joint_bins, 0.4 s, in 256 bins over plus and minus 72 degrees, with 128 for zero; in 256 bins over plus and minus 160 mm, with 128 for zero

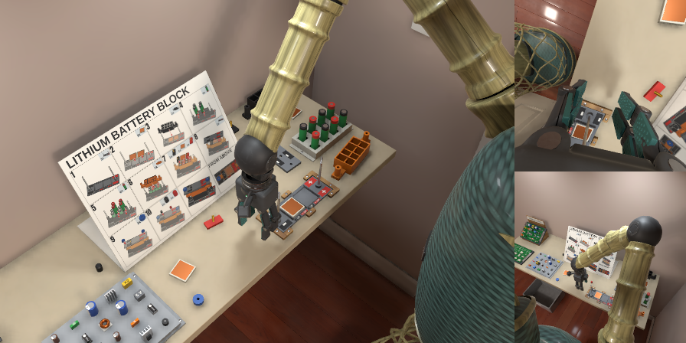R joints 133 12 36 123 -62 -39 -1, 566 -18 924, -1 -2 -100, 97 -23 -1, 56. Torso joints 643. Camera 238 683 1964, 28 -60 -75, -91 -42 0

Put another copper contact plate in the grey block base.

120 118 139 111 134 120 121 134 127
